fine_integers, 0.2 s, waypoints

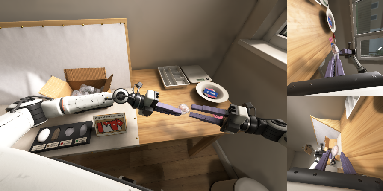R 465 -127 125, 18 97 -19, -3 -18 -98, 46. L 441 -58 124, 16 -94 -31, 5 -31 95, 5. Base. Head 15 48. Camera 146 20 530, 65 17 -74, 26 -97 0
46491,-12652,12500,-17531,1563,-1424,4581,44050,-5813,12437,18824,1567,1105,451,0,0,0,2611,8366

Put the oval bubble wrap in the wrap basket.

46712,-11902,12224,-16787,1877,-1613,4581,44059,-5850,12462,18809,1553,1116,0,-6,8,5,2609,8367
